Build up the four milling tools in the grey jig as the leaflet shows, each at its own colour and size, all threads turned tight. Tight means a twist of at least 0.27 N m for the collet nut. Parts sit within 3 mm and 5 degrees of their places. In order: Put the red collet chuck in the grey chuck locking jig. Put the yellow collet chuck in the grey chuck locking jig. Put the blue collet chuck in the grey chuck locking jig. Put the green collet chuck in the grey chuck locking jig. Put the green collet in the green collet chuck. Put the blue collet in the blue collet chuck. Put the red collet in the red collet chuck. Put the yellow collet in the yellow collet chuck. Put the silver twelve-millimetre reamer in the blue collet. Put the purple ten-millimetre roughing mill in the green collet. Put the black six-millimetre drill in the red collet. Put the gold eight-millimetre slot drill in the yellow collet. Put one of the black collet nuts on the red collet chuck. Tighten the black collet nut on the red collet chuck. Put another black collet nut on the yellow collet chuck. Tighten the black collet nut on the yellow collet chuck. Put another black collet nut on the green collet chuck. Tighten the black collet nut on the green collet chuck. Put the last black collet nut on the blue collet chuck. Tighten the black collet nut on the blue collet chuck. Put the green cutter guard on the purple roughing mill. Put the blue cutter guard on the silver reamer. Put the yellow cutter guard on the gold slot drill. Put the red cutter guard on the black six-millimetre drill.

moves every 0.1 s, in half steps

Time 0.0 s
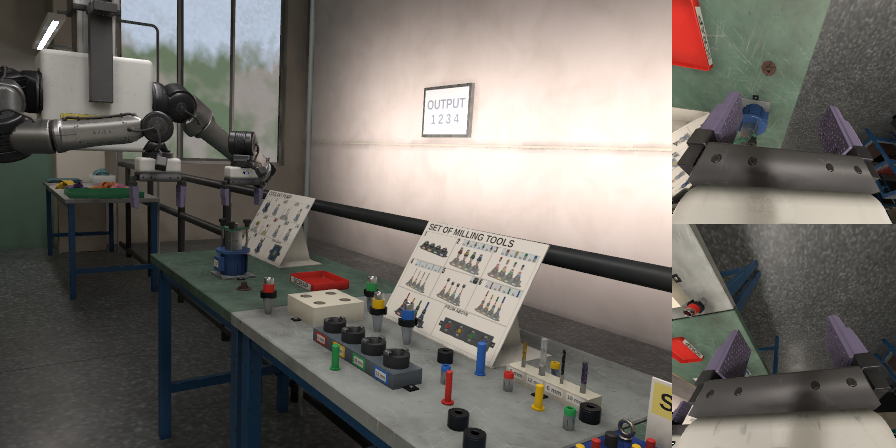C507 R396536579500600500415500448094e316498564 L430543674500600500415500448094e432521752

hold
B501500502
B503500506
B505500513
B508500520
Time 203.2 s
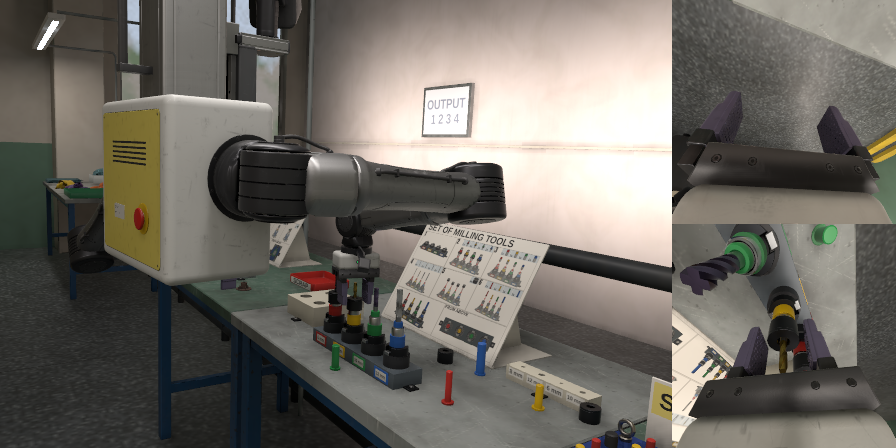C507 R513583555500600500405500470044e560516492 L428587598500600500562500421094e351565591

R500500500500500500500
hold
R500500500500508500500
R500500500500548500500e500500500
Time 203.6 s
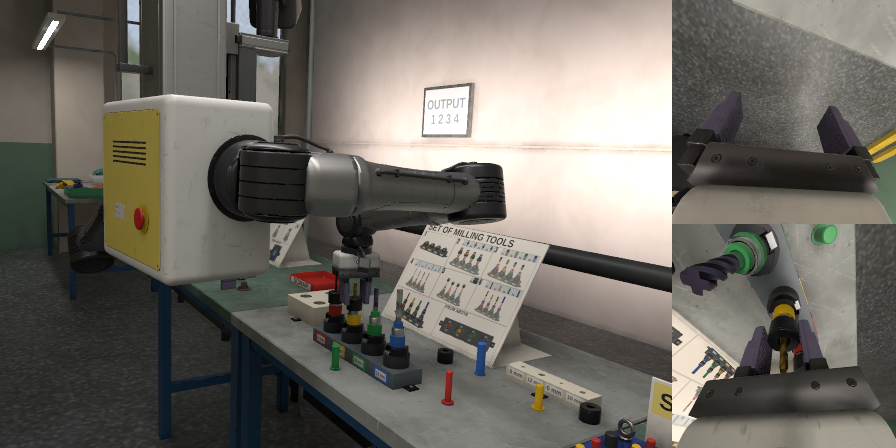C507 R513583555500600500404500472035e561516492 L429586598500600500562500421094e351565591

R500500500500592500500
R498500500500614500500
R498500500500618500500
R498500500500618500500e500510498
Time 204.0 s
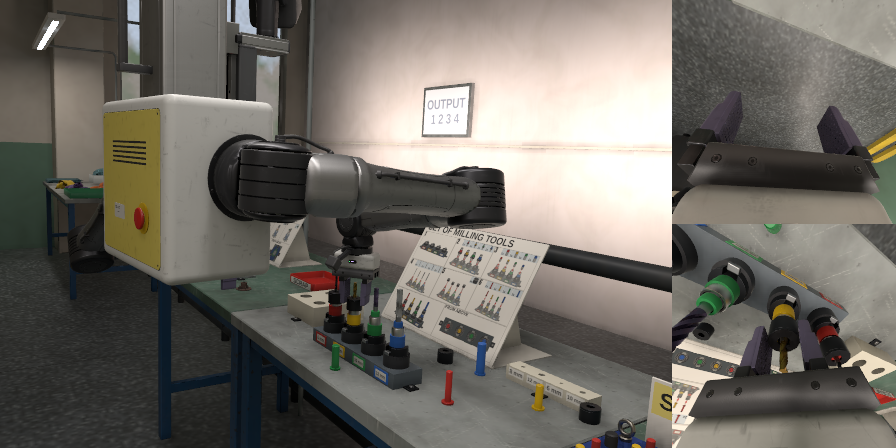C507 R513583555500600500411500546035e561518491 L429587598500600500562500421094e351565591

R498500500500618500500
R498500500500618500500
R496500499500618500500e500508498
R496500499500616500500
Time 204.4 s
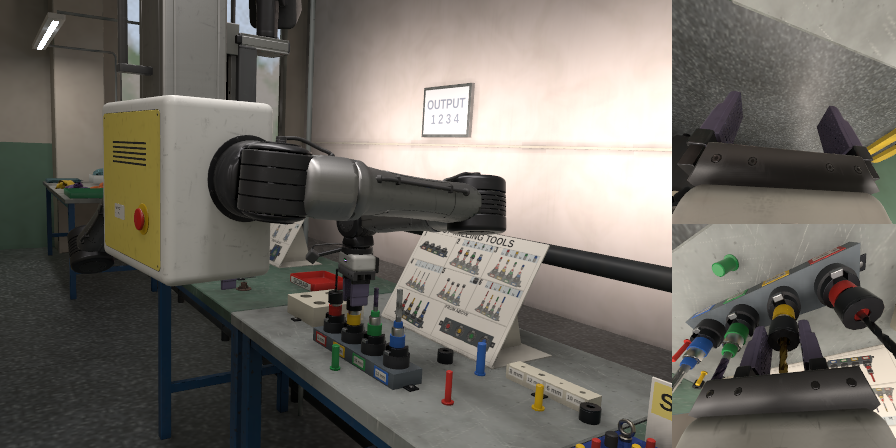C507 R513583555500600500478500598035e561520491 L429587598500600500562500421094e351565592

R496500501500616500500
R498500502500618502500
R498500502500618502500
R498500502500618500500e498516498
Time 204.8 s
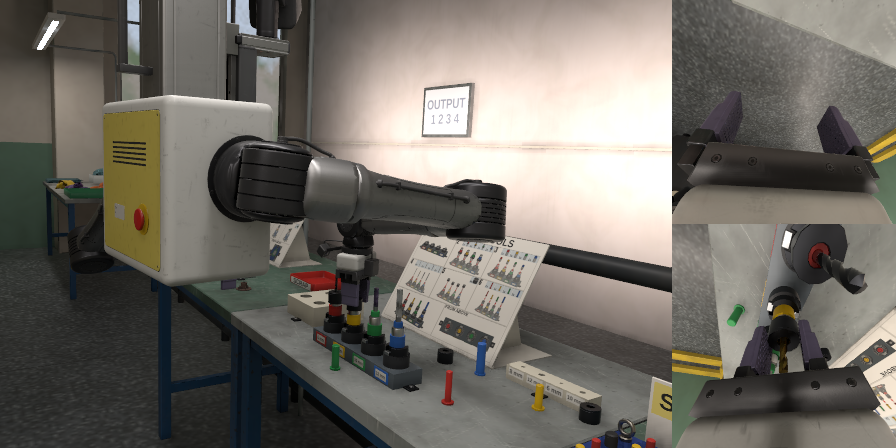C507 R513583555500600499561500580035e561524490 L429587598500600500562500421094e351565592

R498500502500616500500
R498500502502618500500
R498500502502618500500e499518496
R497500504502616500500
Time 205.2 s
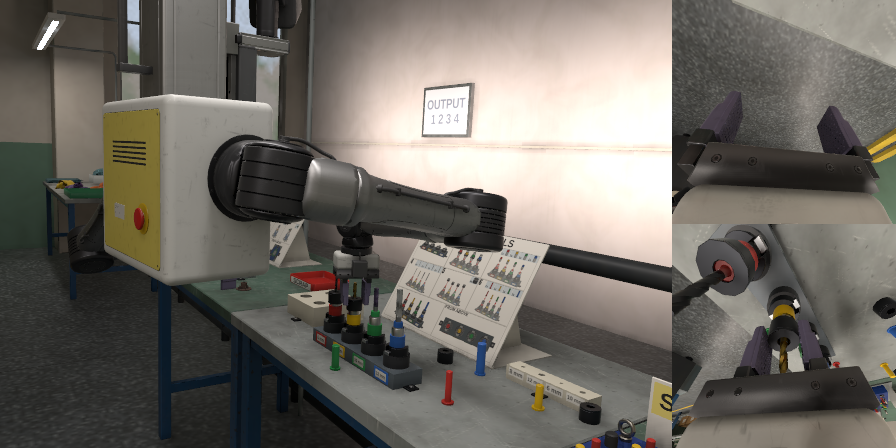C507 R513583554500600500600500505035e561528489 L429587598500600500562500421094e351565591

R499500504500618502500
R499500504500618502500e499516496
R500500502502618500500
R500500502502618500500
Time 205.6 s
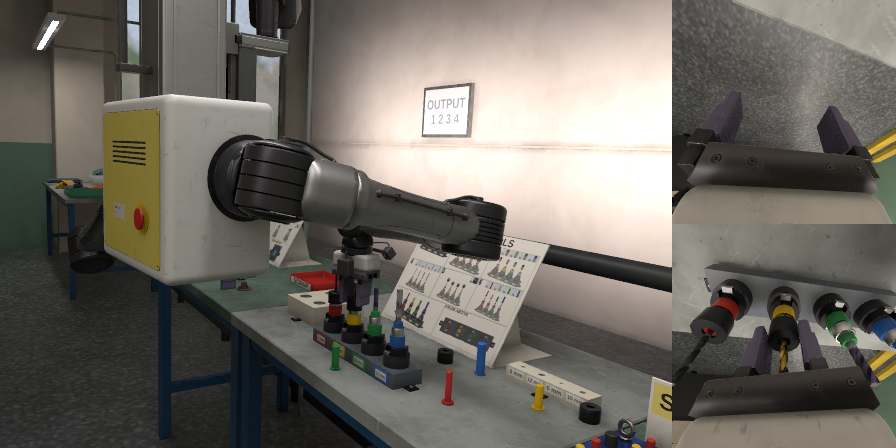C507 R513584555500600500568500427035e560532488 L429587598500600500562500421094e351565591

R500500502502618500500
R500500502500618500500
R500500502500610500511e494520499
R500500502500570500500
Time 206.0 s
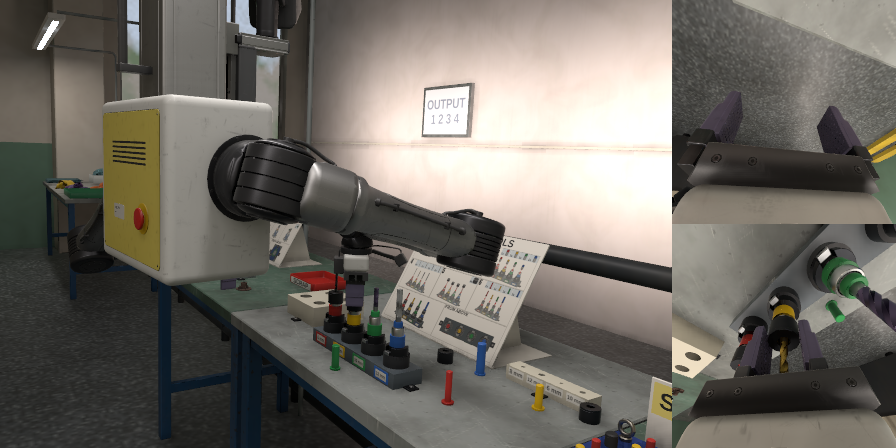C507 R513584555500600500490500401035e559537488 L428586598500600500562500421094e351565592

hold
R500500500502504500500
R500500500
hold
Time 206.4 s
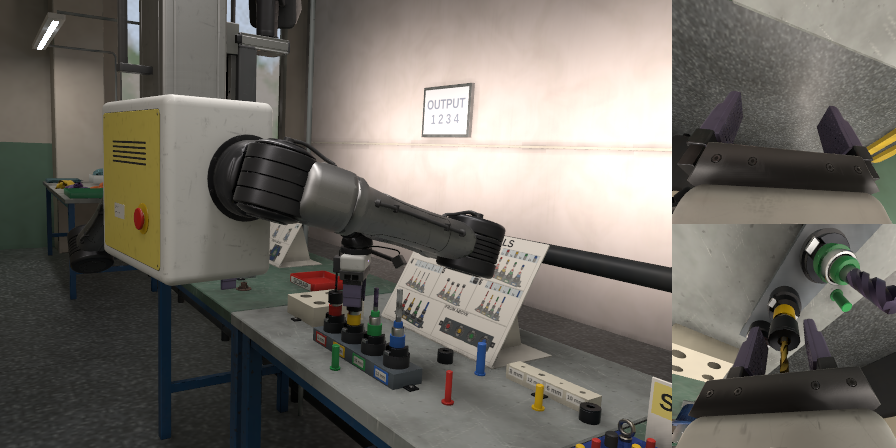C507 R513584555500600500478500402046e559538487 L428586599500600500562500421094e351565591

hold
hold
R500500500500450500500
R500500500500402500500
